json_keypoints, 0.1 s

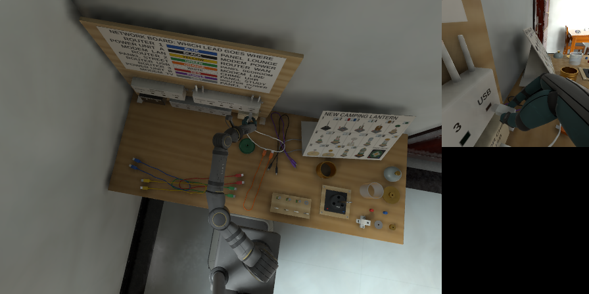R 673 146 203, 76 0 -65, 0 -100 0, 5, tips 14 26 105, 13 50 106, 5 38 53. Base. Camera 294 230 1356, 19 2 -98, 18 -98 1
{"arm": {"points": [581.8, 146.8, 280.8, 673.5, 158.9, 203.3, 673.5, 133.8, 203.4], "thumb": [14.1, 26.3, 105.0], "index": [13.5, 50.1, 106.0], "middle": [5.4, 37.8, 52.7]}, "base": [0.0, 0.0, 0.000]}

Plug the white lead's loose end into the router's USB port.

{"arm": {"points": [584.1, 151.5, 277.8, 676.1, 158.1, 200.4, 675.4, 138.2, 200.5], "thumb": [15.7, 35.8, 102.7], "index": [14.9, 39.6, 102.7]}, "base": [0.0, -0.1, 0.000]}
